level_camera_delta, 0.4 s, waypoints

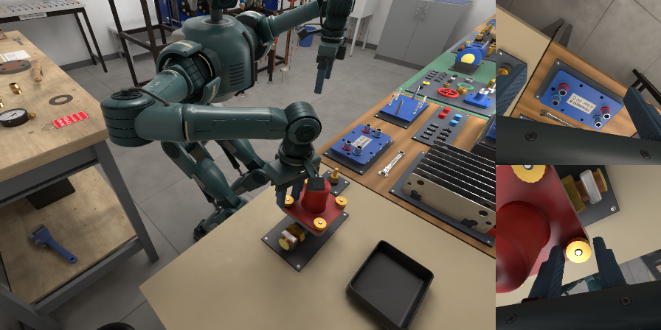R 99 456 390, 1 100 0, -85 1 -52, 34. L 237 333 760, 0 100 0, 43 0 90, 110. Base. Camera 1354, 1 67 74, 100 -1 0

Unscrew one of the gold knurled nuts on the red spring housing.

R500500500501599501466 L500500500
